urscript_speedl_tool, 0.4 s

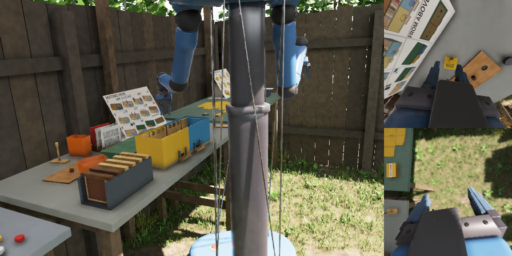R 620 201 1862, 14 85 51, 97 0 -26, 94. L -193 396 1951, 0 100 0, 100 0 -1, 40. Base. Camera 505, -1 25 97, 100 6 0

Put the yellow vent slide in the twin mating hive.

speedl(in_tool([0.000, 0.000, 0.000, 0.00, 0.00, 0.00]), a=5) # right
rq_move(0) # right
speedl(in_tool([-0.020, 0.032, 0.083, 0.00, 0.00, 0.00]), a=5) # left
rq_move(147) # left
set_base([0.000, 0.000, 0.000])
